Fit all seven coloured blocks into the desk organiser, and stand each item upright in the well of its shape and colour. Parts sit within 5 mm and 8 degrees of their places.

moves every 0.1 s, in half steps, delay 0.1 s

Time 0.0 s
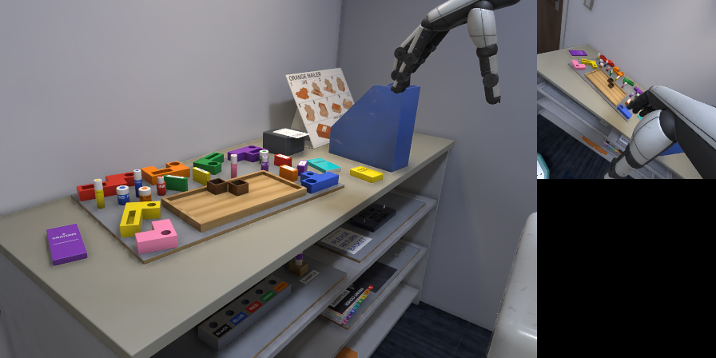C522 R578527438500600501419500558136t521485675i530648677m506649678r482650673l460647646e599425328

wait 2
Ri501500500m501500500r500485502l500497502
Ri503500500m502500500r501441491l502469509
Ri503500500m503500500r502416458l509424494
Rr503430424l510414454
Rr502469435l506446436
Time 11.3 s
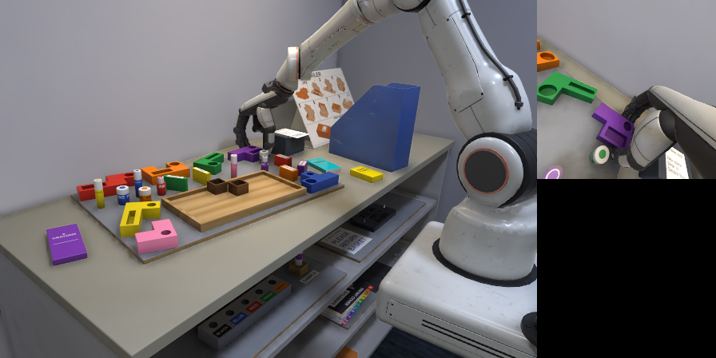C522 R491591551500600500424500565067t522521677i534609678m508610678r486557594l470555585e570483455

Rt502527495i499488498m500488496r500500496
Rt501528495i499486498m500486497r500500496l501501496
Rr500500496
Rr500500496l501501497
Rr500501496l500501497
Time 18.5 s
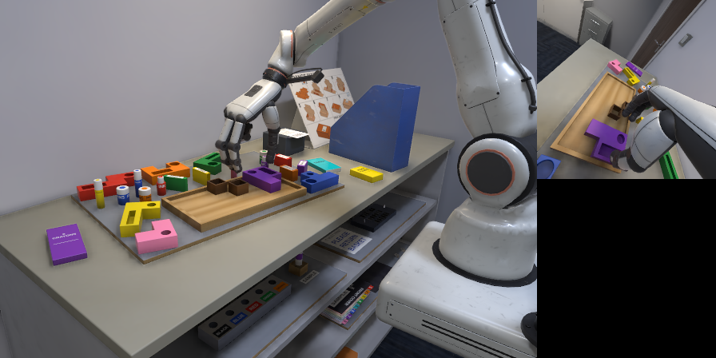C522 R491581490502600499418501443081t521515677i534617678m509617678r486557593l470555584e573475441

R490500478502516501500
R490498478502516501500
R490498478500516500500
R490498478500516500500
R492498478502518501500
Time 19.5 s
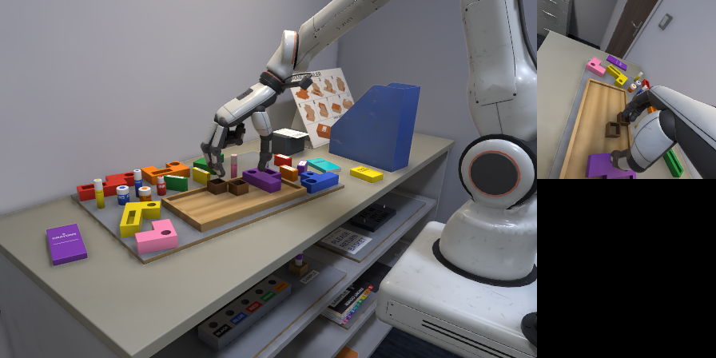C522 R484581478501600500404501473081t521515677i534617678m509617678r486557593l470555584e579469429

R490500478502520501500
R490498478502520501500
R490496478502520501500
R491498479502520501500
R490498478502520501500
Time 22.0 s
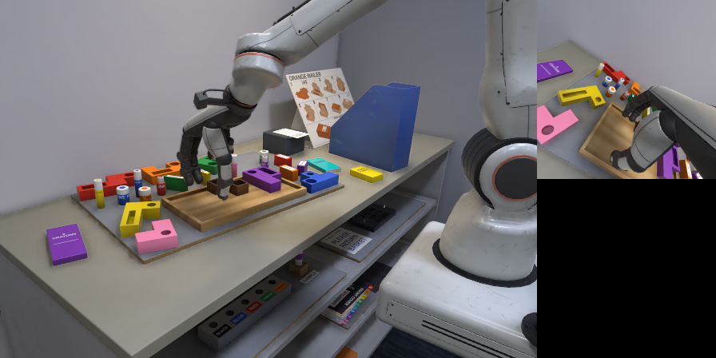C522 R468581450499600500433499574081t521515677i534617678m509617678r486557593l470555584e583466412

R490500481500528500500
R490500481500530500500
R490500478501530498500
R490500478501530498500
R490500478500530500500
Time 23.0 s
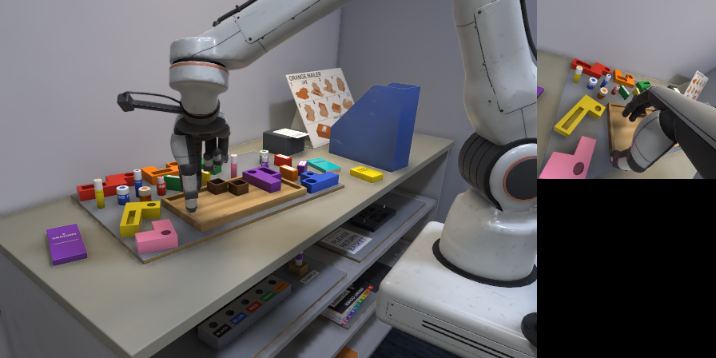C522 R462581439499600501485499599081t521515677i534617678m509617678r486557593l470555584e566471409

R490500481498532499500
R490500481500532500500
R491498479500532500500
R490498481500532500500
R488500480500534500500
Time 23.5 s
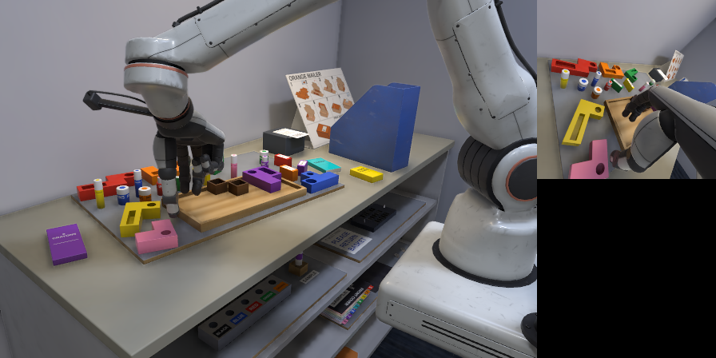C522 R459581433499600501517499599081t521515677i534617678m509617678r486557593l470555584e554476406

R488500480498534499500
R490500481498534499500
R490498481500536500500
R491500479500536500500
R491500479499534502500
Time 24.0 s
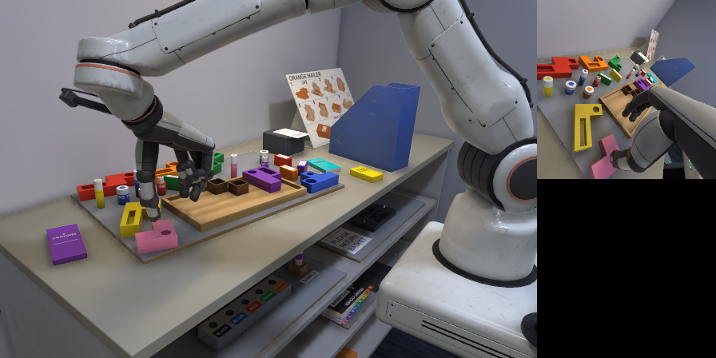C522 R455581427500600502548499587081t521515677i534617678m509617678r486557593l470555584e543484404

R490500481499536502500
R489498483498536499500
R490500481498538499500
R490500481499538502500
R490498481499538502500
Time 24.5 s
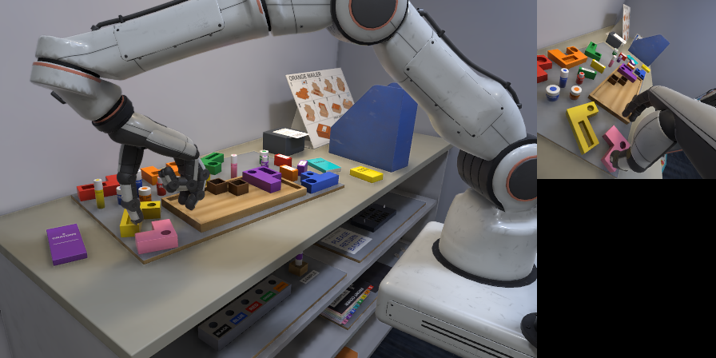C522 R452581422500600501575499566081t521515677i534617678m509617678r486557593l470555584e532495404

R492498485499530502500
hold
R501498498498502499500
R503498500
hold
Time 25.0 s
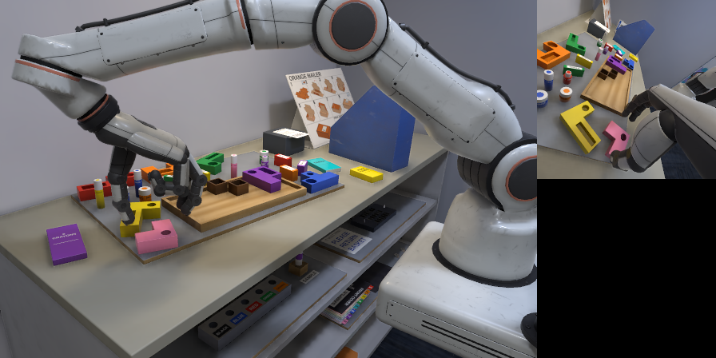C522 R450581419500600501586499552081t521515677i534617678m509617678r486557593l470555584e526502404

hold
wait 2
R503496503
hold
R503498503
hold
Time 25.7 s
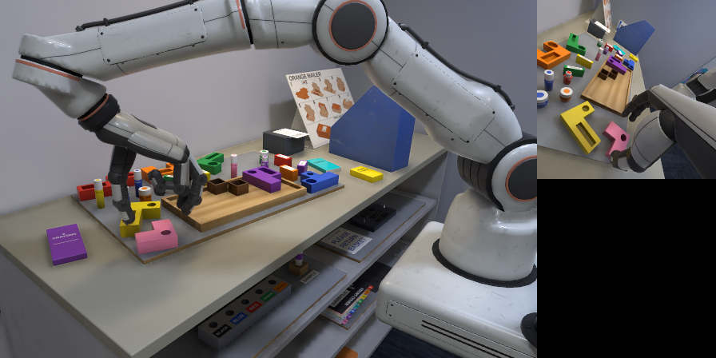C522 R450581419500600501586499552081t521515677i534617678m509617678r486557593l470555584e526502404

hold
R501510493499510502500
R499522489499520502500
R501526490500518500500
R501520496500510500500
R501510498
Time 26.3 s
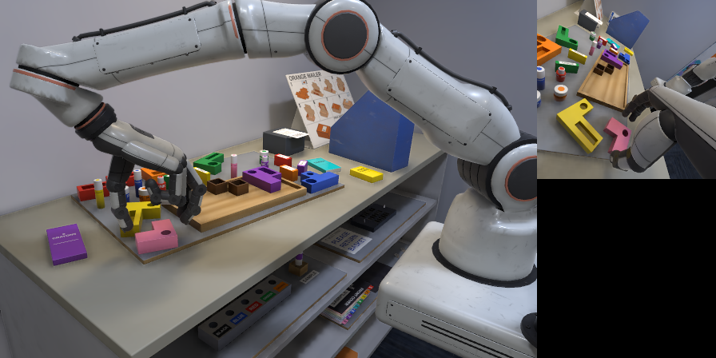C522 R450585418500600501590500543081t521515677i534617678m509617678r486557593l470555584e524505405

hold
R503500500
hold
hold
hold
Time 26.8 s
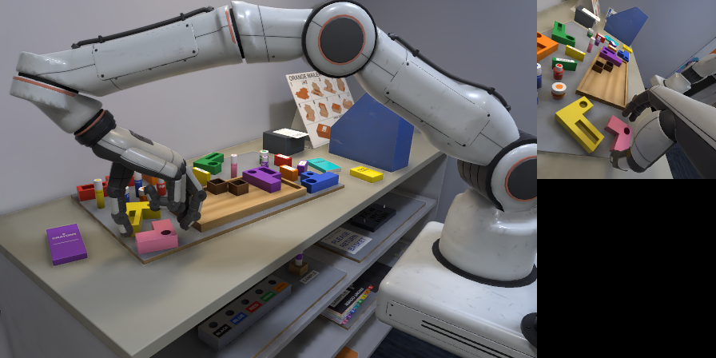C522 R450587417500600500591500541081t521515677i534617678m509617678r486557593l470555584e523506405

R501502496500500503500
R502506491499500504500
R502510494
R501514498
R503514500
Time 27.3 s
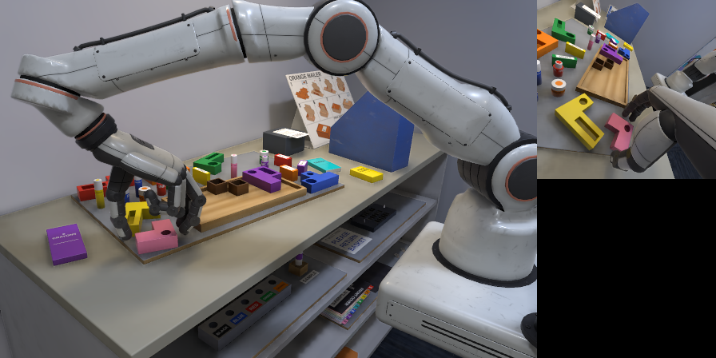C522 R449589416498600500591502541081t521515677i534617678m509617678r486557593l470555584e524505405

R503508500
R503502500
hold
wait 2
Rt500505500i500495500m500495500
hold
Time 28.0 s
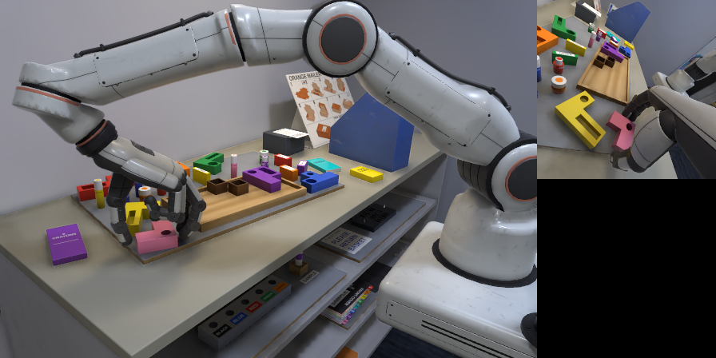C522 R450591416498600500591502541081t521515677i534617678m509617678r486557593l470555584e523506404

Rt500505500i500495500m500495500
Rt500504500i500495500m500495500
Rt500504500i500495500m500495500
Rt500499500i500495500m500495500
Rt500505500i499498500m500498500
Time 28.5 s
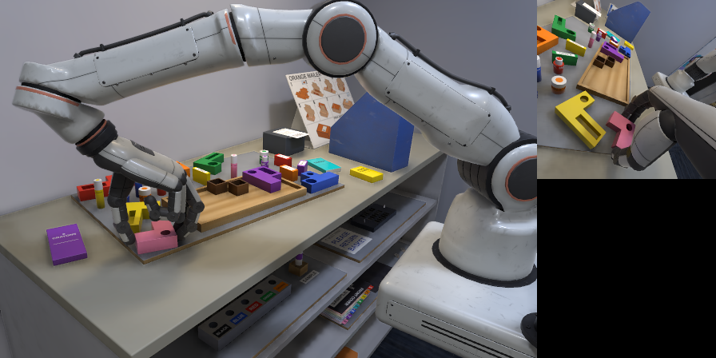C522 R450591416498600500591502541068t521521677i534610678m509610678r486557593l470555584e523506404

Rt501516498i499494499m500495498r500500497l500501497
Rt502527496i499491498m500491497r500500496l501500496
Rt502527495i499488498m500489497r500500496l501501496
Rt502528495i499486498m500486497r499500496l501501496
Ri499485498r499500496
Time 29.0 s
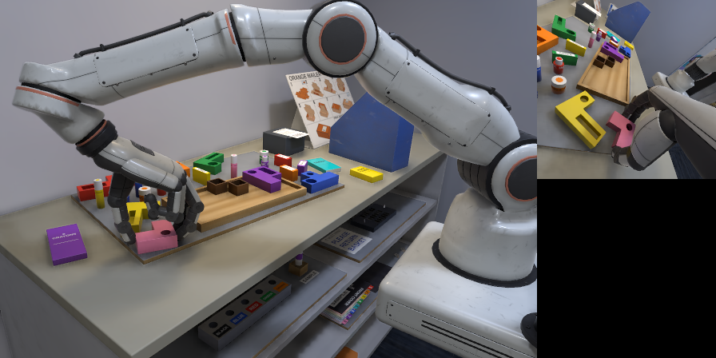C522 R449592416498600500591502541065t522523676i534609678m509609678r486557590l470556581e523506404

Rr500501496l500501497
Rt501527495r500501496l500501497
hold
R502492501500498500500r500501496l500501497
R503480503
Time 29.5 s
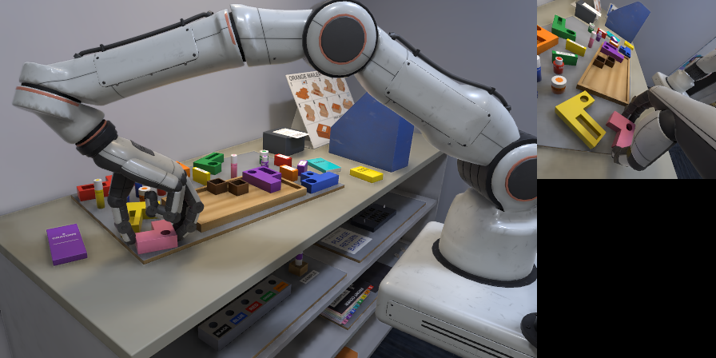C522 R450592416498600500591502541065t521523676i534609678m509609678r486558584l470558576e523506404

R506460508500494500500
R513440516500486500500r499502498l500501498
R518438528500478500500
R523460538500470500500
R526482543501464498500
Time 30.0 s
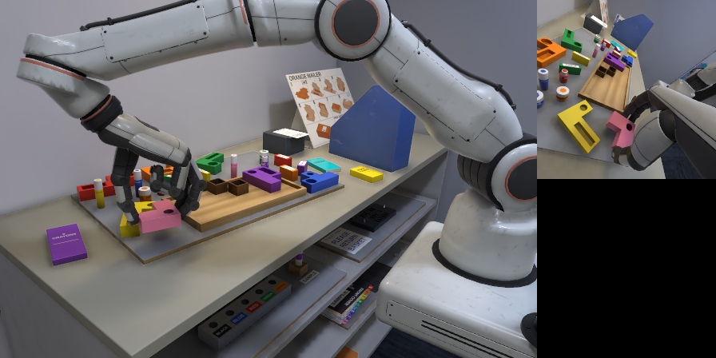C522 R451581419498600499586502551065t521523676i534609678m509609678r486560580l469559572e528499405

R528492544503464500500
R527496546502464501500
R528498547502464501500
R530498546501462498500
R528496544503462500500
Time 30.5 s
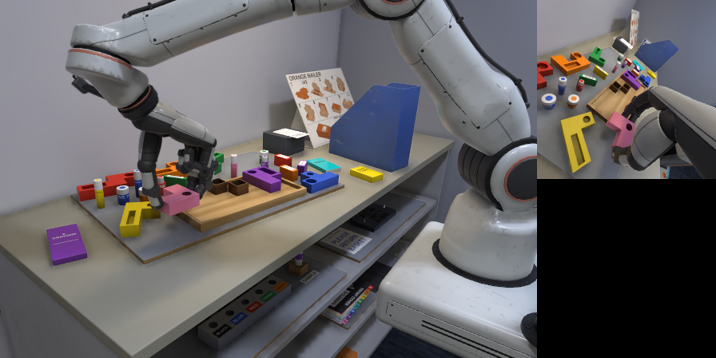C522 R458579431498600499564502577065t521523676i534609678m509609678r486560580l469559572e541486407

R525496545503464500500
R527496546503464500500
R527498546502464501500
R528496544502464501500
R528496544500464500500t503527495r500501499
